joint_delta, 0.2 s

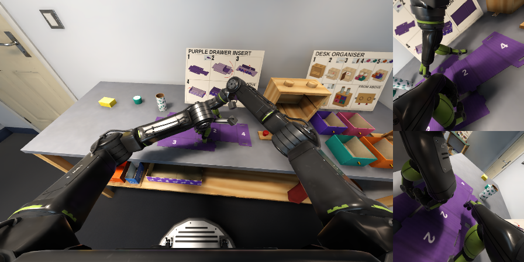R joints 70 15 -58 50 90 -77 -58, 598 -59 21, -2 1 -100, 10 99 1, 96, tips 15 -36 106, 21 130 107, 4 130 108, -13 131 104, -30 123 86. L joints 64 10 -70 96 38 -95 67, 481 -40 21, -15 1 -99, -98 10 15, 0, tips 17 -30 106, 19 -31 83, 6 -43 74, -10 -40 67, -21 -39 60. Torso joints 311. Base. Head 0 48. Camera 102 -1 498, 67 0 -75, 0 -100 0

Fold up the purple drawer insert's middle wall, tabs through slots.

R500501500501500500501500t500500500i500500500m500500500r500499500l499502498 L501499502499504497499500t500500500i500500500m500500500r500501500l500500500 B500500500
